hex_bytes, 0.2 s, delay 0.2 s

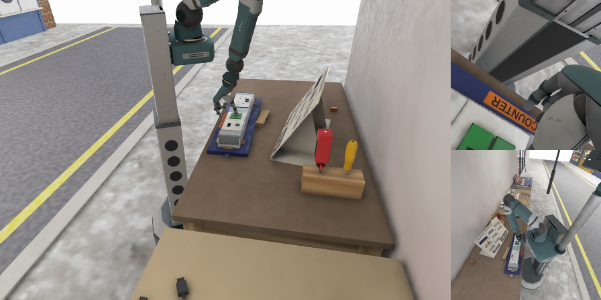R -11 615 1272, 32 95 -4, -88 31 37, 46, tips 12 3 124, 15 84 125, 6 43 74. Base. Camera 688, -2 54 84, 100 3 0

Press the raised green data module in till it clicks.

7E479B6FE81B7F67E4B367F37E88037FF7B8800800800800800800800
